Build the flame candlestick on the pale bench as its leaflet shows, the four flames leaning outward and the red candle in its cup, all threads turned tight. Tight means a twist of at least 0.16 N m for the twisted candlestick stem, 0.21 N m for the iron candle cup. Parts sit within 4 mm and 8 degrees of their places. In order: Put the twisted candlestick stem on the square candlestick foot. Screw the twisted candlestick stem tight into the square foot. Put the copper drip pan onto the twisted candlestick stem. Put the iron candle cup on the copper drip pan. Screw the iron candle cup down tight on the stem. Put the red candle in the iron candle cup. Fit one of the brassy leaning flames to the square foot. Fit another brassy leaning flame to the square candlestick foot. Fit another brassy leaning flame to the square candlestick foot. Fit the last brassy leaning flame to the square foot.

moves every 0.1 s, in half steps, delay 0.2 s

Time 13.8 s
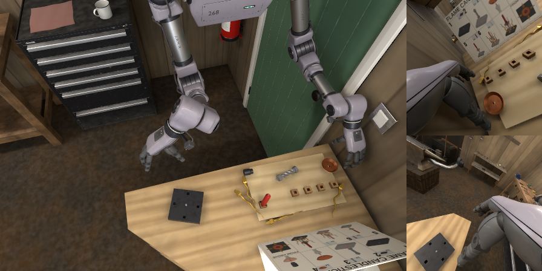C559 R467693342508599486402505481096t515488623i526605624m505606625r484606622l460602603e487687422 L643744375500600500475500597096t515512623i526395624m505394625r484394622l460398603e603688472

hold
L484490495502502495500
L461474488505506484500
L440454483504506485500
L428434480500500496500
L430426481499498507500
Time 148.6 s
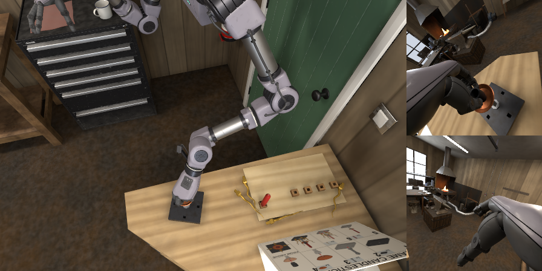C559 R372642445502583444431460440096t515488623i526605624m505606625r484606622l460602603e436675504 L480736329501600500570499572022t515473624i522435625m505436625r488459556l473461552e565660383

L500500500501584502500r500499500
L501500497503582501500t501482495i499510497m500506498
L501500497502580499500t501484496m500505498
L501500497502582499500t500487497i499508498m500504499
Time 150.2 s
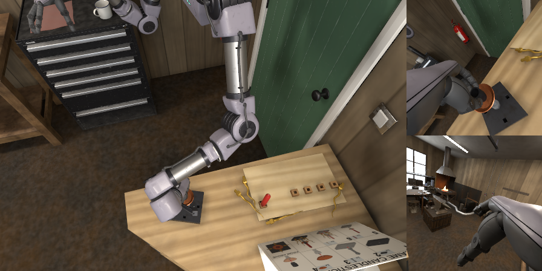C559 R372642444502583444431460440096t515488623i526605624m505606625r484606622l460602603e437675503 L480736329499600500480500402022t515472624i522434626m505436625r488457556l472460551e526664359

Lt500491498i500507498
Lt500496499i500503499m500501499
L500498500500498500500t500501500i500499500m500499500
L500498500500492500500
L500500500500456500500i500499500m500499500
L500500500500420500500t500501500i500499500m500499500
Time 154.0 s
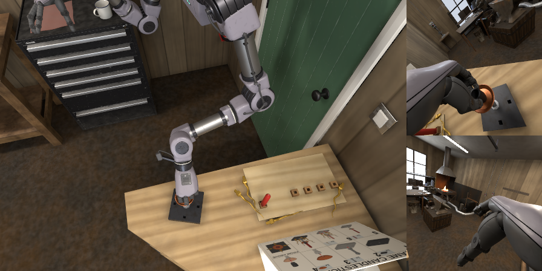C559 R372642445502583444431460440096t515488623i526605624m505606625r484606622l460602603e436675503 L480735329500600500488500599021t515472624i522436626m505436625r489460565l473462559e546675397

L502500499500564500500t504467487i498519493r500500497
L502500499500584500500t504467486i498520493m500516493l500500498
L502500499500590500500t504462483i498522492m500518492r500500497l500500498
L502500499501592502500t505458479i498524490m500520490l500500498
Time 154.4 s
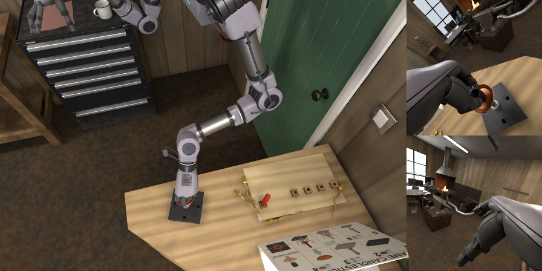C559 R372642445502583444431460440096t515488623i526605624m505606625r484606622l460602603e436675504 L480736329501600500527500596020t515472624i522437626m505437625r489460561l473462556e556669393

L502500499501592502500t506456477i498525489m500521489r500499497l500499498
L502500499501592502500l500499498
L501500497500588500500r500499498l500499498
L501500497500580500500r500499499l500499498
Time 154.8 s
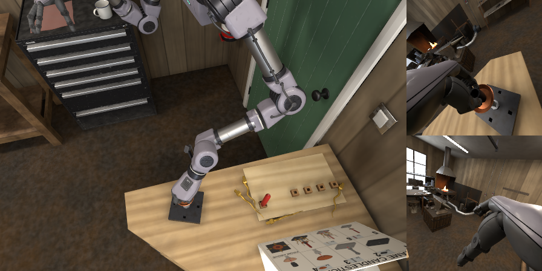C559 R372642445502583444431460440096t515488623i526605624m505606625r484606622l460602603e436675503 L480736330500600500581500558019t514471624i522437626m505437625r488459558l473461553e567657379

L501500497502564499500
L501500497502548499500t507458479i498524490m500520490r500499499l500499499
L501498497500534500500
L500498496500526500500
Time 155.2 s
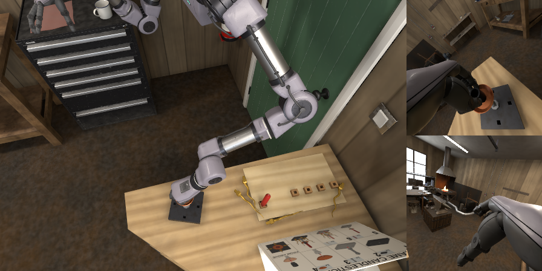C559 R372642445502583444431460440096t515488623i526605624m505606625r484606622l460602603e437675503 L480736330500600500599500513019t514471624i522437626m505437625r488458556l472460551e567648365

L500500496502524499500t506460480i498523490m500519490r500499500
L498500496502524499500
L499498498500524500500
L499498498500524500500
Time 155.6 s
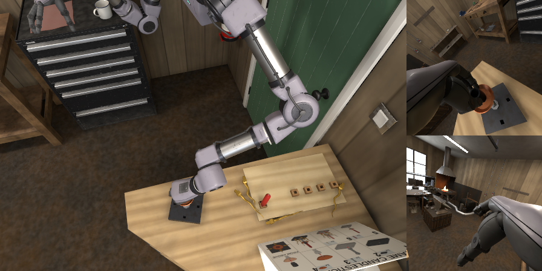C559 R372642445502583444431460440096t515488623i526605624m505606625r484606622l460602603e436675503 L480736330500600500600500495019t515471624i522437626m505437625r488457556l472460551e565645359

L498498496500524500500
L499498498500524500500
L499498498500522500500
L498498496500524500500
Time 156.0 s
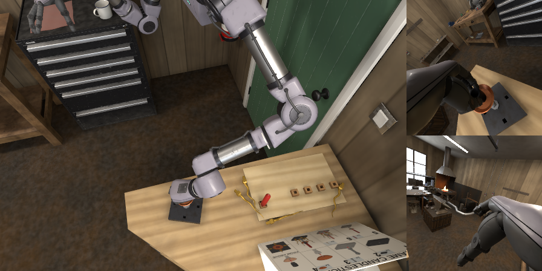C559 R372642445502583444431460440096t515488623i526605624m505606625r484606622l460602603e436675503 L480736330500600500597500477019t515471624i522437626m505437625r488457556l472460551e563644356

L499498498500524500500
L499498498500522500500
L498498496500522500500
L498498496500524500500
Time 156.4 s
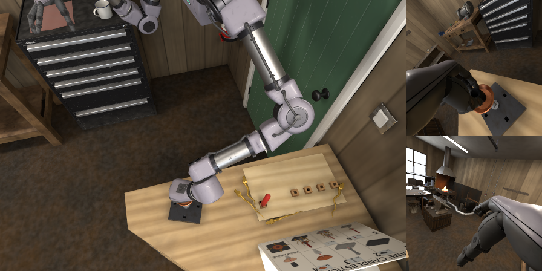C559 R372642445502583444431460440096t515488623i526605624m505606625r484606622l460602603e436675503 L481736330500600500592500461019t515471624i522437626m505437625r488457556l472460551e560644354

L499498498500524500500
L499498498500524500500
L499498498500524500500
L499498498500524500500
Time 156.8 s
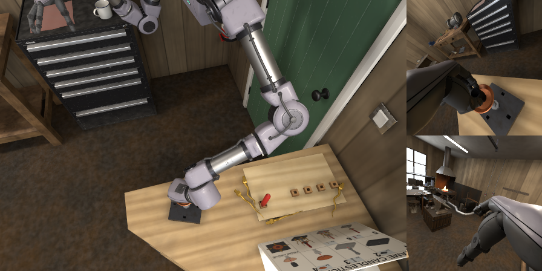C559 R372642445502583444431460440096t515488623i526605624m505606625r484606622l460602603e436675503 L481736329500600500584500445019t515471624i522437626m505437625r488457556l472460551e557646353

L499498498500522500500t505459480i498524490m500520490
L499498498499520498500
L499498498499514498500
L499498498500510500500
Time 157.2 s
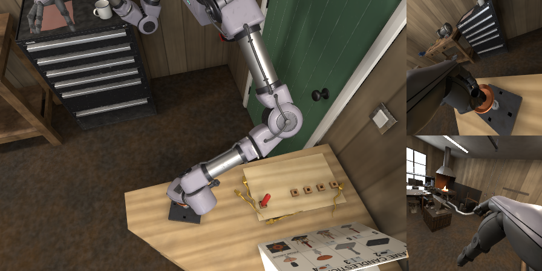C559 R372642445502583444431460440096t515488623i526605624m505606625r484606622l460602603e436675503 L481736329500600500574500432019t516471624i522436626m505437625r488457556l472460551e553649353

L499498498500508500500
L499498498500508500500
L499498498500508500500
L499498498500508500500
